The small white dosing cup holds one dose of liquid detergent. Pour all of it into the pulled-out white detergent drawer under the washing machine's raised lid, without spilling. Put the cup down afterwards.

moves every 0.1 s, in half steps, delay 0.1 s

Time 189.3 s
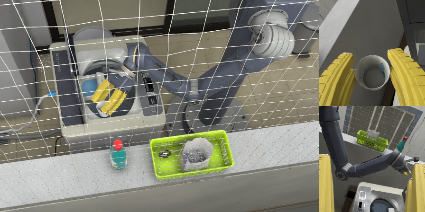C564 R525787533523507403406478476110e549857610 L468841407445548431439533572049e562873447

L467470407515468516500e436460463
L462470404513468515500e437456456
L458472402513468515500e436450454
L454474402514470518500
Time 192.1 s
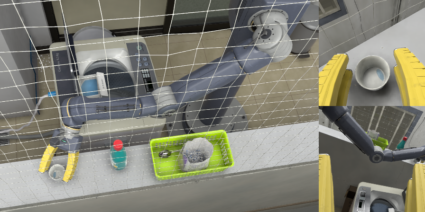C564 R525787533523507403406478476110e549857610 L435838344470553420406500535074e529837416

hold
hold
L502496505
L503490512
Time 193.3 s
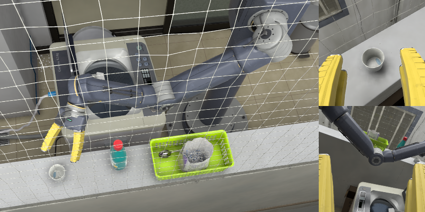C564 R525787533524507403406478476110e549857610 L440822358470553421406500535083e528838423

L503488508
L501494503
hold
hold
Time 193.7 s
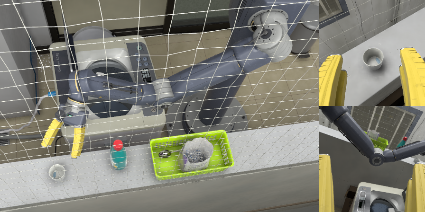C564 R525787533523507403406478476110e549857610 L440820359470553420406500535083e527837425

hold
hold
hold
hold
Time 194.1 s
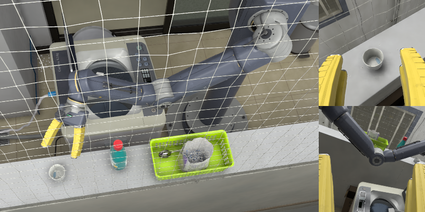C564 R525787533523507403406478476110e549857610 L440820359470553420406500535083e527837425

hold
hold
hold
hold
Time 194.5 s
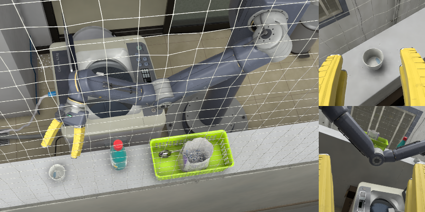C564 R525787533523507403406478476110e549857610 L440820359470553420406500535083e527837425

hold
hold
hold
hold
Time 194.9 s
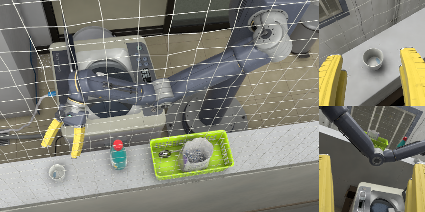C564 R525787533523507403406478476110e549857610 L440820359470553420406500535083e527837425

hold
hold
hold
hold
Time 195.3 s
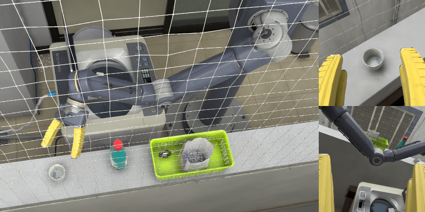C564 R525787533523507403406478476110e549857610 L440820359470553420406500535083e527837425

done
